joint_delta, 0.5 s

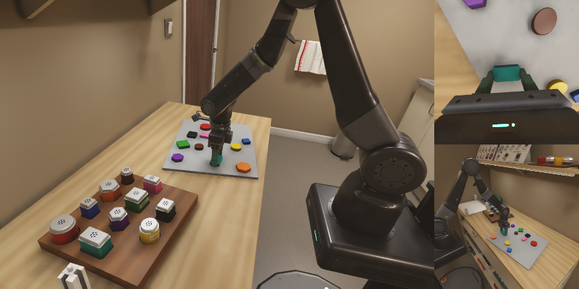R joints 14 45 95 0 40 -12, 491 -177 25, 0 1 -100, -5 -100 -1, 57. Torso joints 499. Camera 384 537 497, 13 -86 -50, -98 -20 8

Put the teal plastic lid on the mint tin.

R463454491494554490489
